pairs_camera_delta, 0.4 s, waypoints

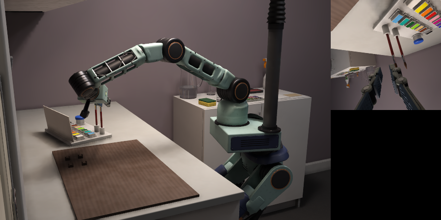R -250 -28 1456, 9 20 98, -100 -1 9, 21. Base. Camera 482, -1 -97 -24

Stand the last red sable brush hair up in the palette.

position x=+13 y=-1 z=-2 rotation rx=+0.1 ry=+0.1 rz=+0.0 grip=+40 | base forward=+0 left=+0 turn_left=+0.0
